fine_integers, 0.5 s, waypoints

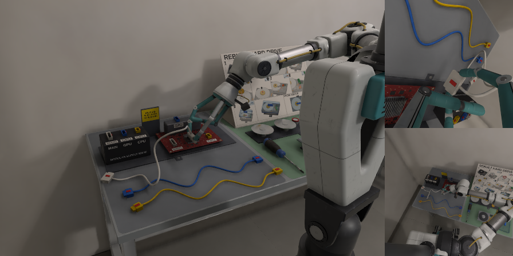R 494 23 110, 6 65 -76, 18 74 65, 61, tips 0 53 154, 25 14 201, -25 14 201. Base. Camera -228 540 607, 73 -50 -47, -57 -82 1
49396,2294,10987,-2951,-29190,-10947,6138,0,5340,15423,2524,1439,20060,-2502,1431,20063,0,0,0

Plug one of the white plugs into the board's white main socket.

60633,2059,7951,-2336,-28487,-14945,4619,0,5349,15409,650,1282,19640,-626,1277,19640,-12,-7,-2
